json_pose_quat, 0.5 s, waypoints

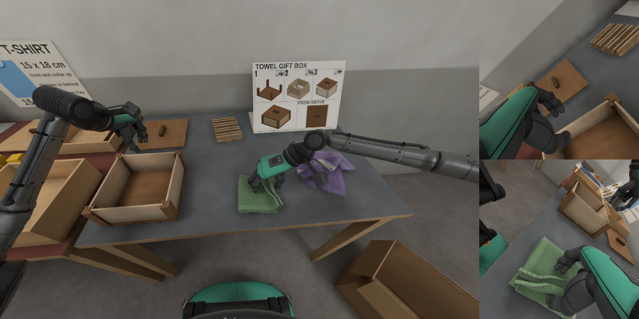R 421 -105 39, -1 1 -100, 2 100 1, 44, tips 15 17 124, 24 76 125, 7 76 125, -10 40 66, -22 39 59. L 536 297 142, 0 0 -100, -100 -4 0, 32, tips 15 -23 124, 23 -71 125, 6 -71 125, -10 -40 66, -21 -39 59. Base. Head -3 40. Camera 141 -4 489, 67 -3 -74, -4 -100 1
{"right": {"position": [0.421, -0.105, 0.039], "rotation": [0.003, -0.009, -1.000, -0.003], "gripper": 0.044, "thumb": [0.015, 0.017, 0.124], "index": [0.024, 0.076, 0.125], "middle": [0.007, 0.076, 0.125], "ring": [-0.010, 0.040, 0.066], "little": [-0.022, 0.039, 0.059]}, "left": {"position": [0.536, 0.297, 0.142], "rotation": [0.000, 0.722, -0.692, -0.001], "gripper": 0.032, "thumb": [0.015, -0.023, 0.124], "index": [0.023, -0.071, 0.125], "middle": [0.006, -0.071, 0.125], "ring": [-0.010, -0.040, 0.066], "little": [-0.021, -0.039, 0.059]}, "base": [0.000, 0.000, 0.000], "head": [-0.045, 0.700]}

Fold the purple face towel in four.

{"right": {"position": [0.420, -0.122, 0.048], "gripper": 0.043, "middle": [0.007, 0.075, 0.125], "little": [-0.021, 0.039, 0.060]}, "left": {"gripper": 0.033, "ring": [-0.010, -0.040, 0.065]}}
